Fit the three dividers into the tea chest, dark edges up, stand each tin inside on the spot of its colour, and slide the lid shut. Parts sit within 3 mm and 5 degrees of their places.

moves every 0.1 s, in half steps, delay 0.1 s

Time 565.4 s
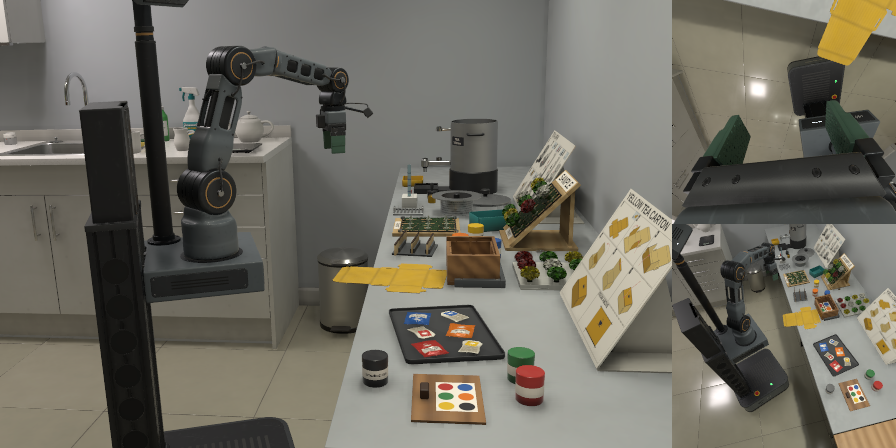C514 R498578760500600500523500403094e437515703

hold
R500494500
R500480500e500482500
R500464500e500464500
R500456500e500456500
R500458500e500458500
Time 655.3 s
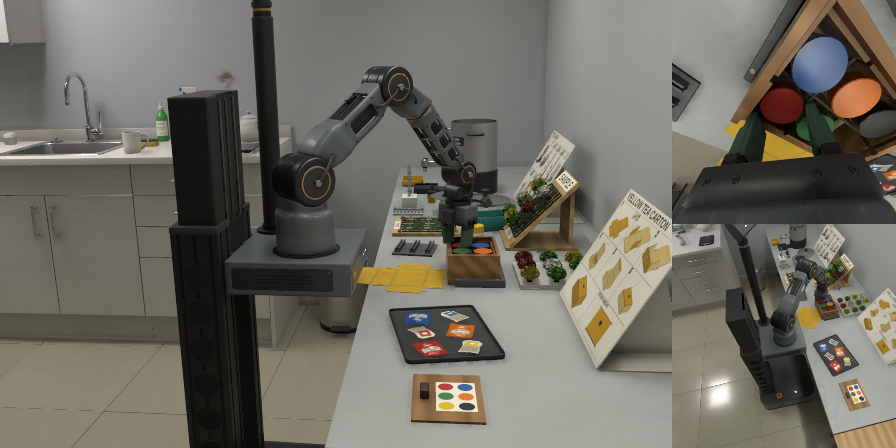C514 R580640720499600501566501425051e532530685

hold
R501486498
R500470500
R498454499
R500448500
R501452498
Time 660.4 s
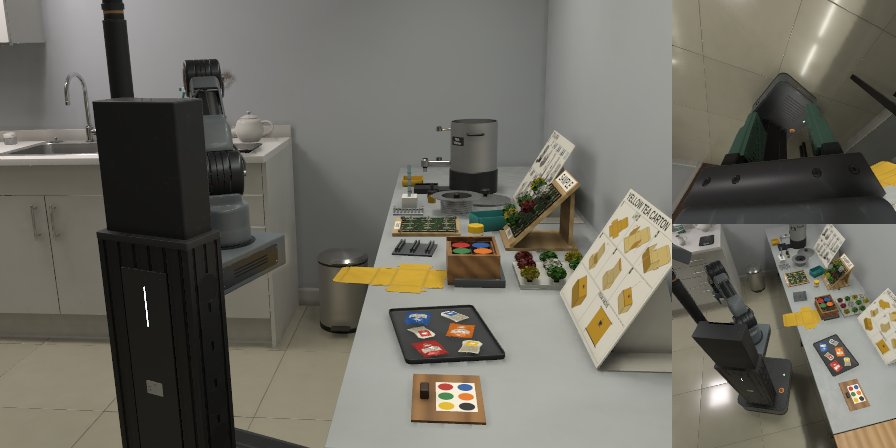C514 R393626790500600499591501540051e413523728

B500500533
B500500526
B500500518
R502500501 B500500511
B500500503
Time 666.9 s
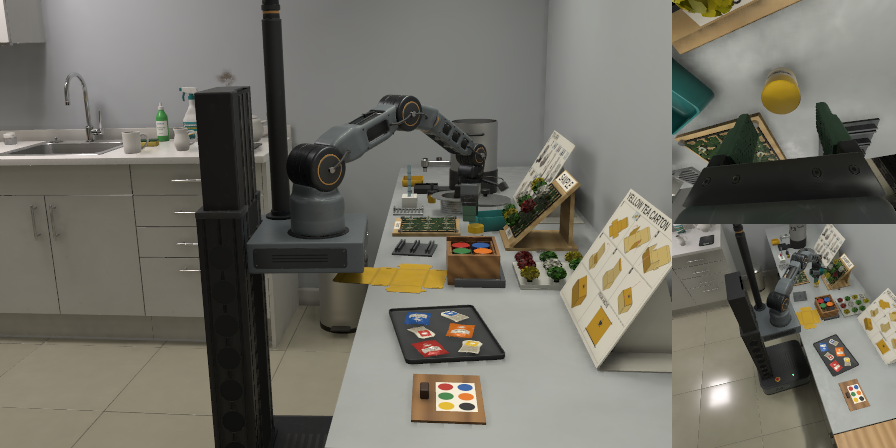C514 R602640787500600500474500404072e543551738

R500530500
R500514500
hold
hold
R500500500502500501470
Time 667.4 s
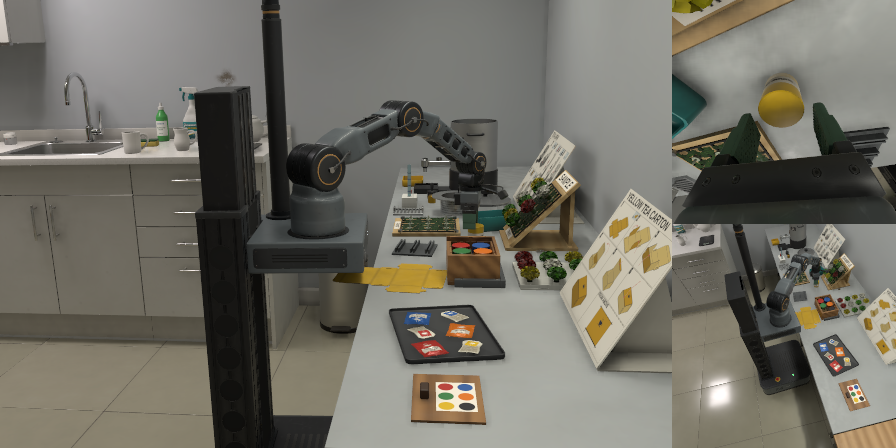C514 R602645787500600500474500404066e544555739

hold
R501500498500500500500
hold
hold
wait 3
R500482500
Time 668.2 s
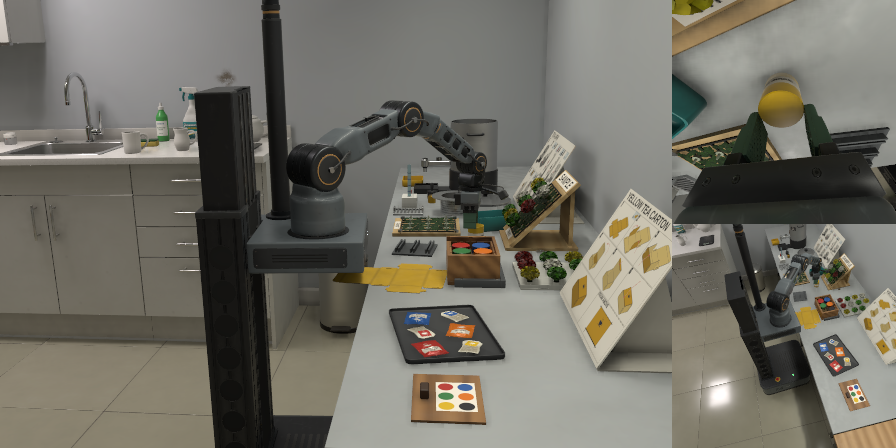C514 R602645787500600500474500403047e545555739

R500460500
R500432500
R498414496500502500500
R492406478500510500500
R488412454500520500500
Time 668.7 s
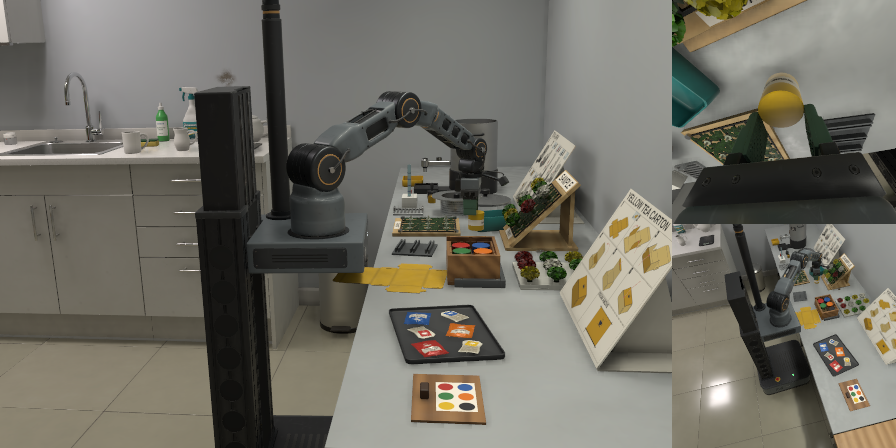C514 R602632787500600500473500404047e542547737

R481436425500526500500
R473464403499526502500
R467484394499524502500
R469494392499522502500
R469500392499522502500
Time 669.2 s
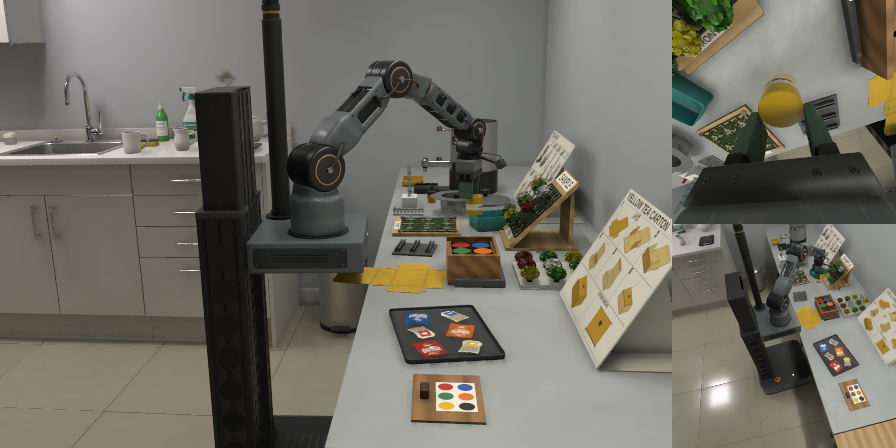C514 R596617766500600500453500411047e535526724

R468502390500522500500
R468500390500522500500
R467500391499520502500
R469500392499520502500
R470500391500520500500
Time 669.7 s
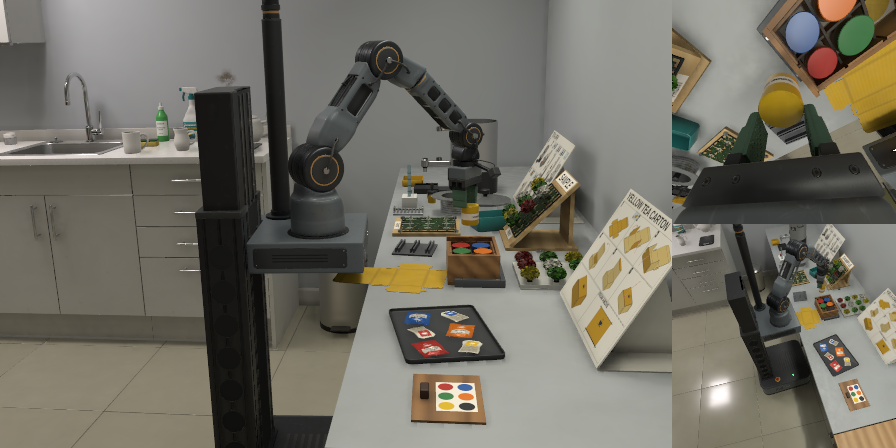C514 R588617737500600501437500423047e528514709

R470500391500522500500
R469502392499522502500
R470508396499522502500
R475514407499522502500
R482522434499518502500
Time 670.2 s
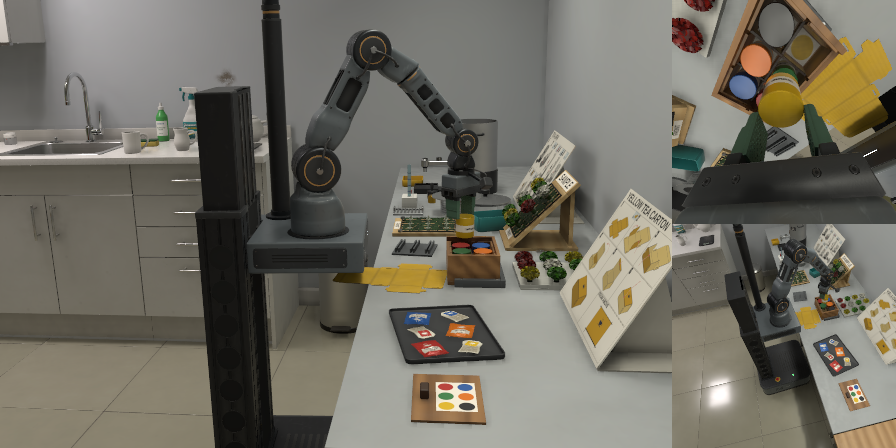C514 R580618707500600501422501437047e521508697

R490526461498510499500
R495518483498504499500
R499508494
hold
hold
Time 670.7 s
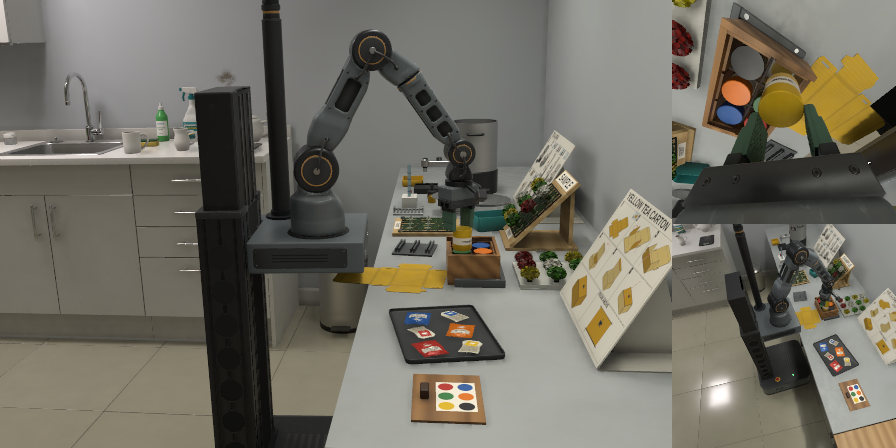C514 R577623697500600501417500445047e522508693

hold
hold
R502506501
R500514503
R500526503
R500536500
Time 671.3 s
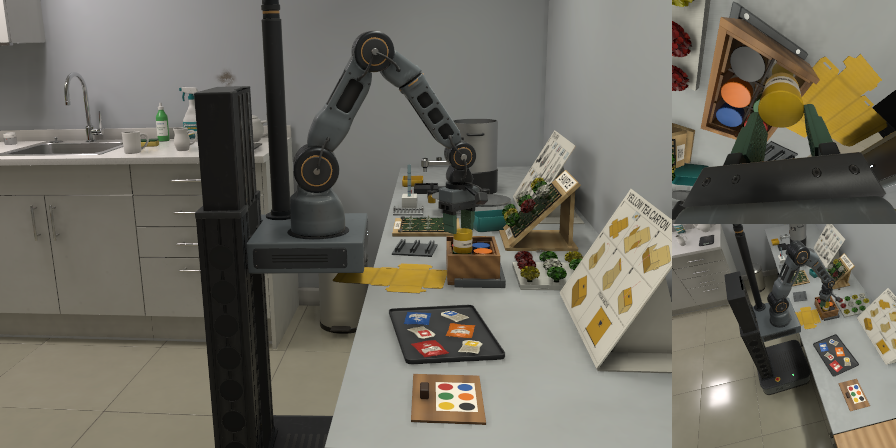C514 R578625698500600501417500445047e524509694

R500548500
R500554500
R500552500
R500540500
R499522502
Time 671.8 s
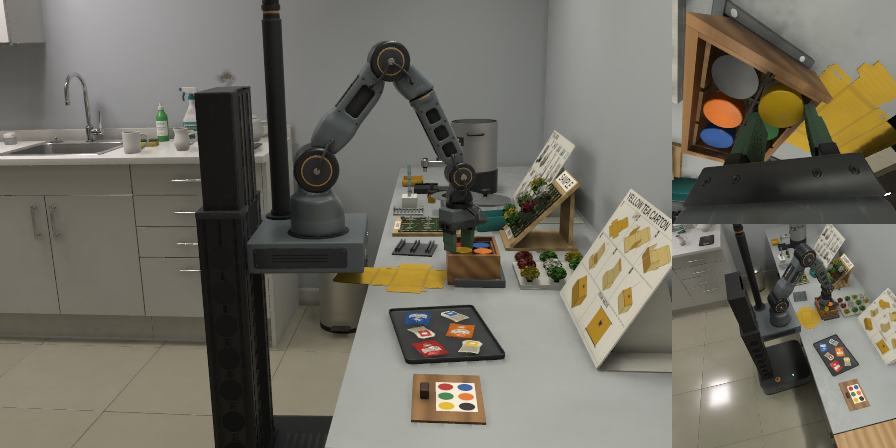C514 R578638698499600501417500445047e533515694

hold
R500500500
hold
R500500500499500502510
R500500500499500502504
hold
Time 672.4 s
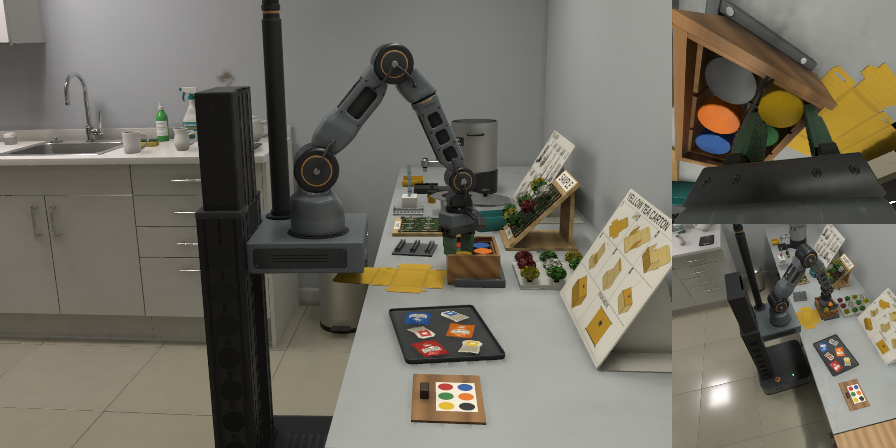C514 R578640698499600500417500445047e535517695

hold
hold
hold
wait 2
R500484500
R498468496501498498505
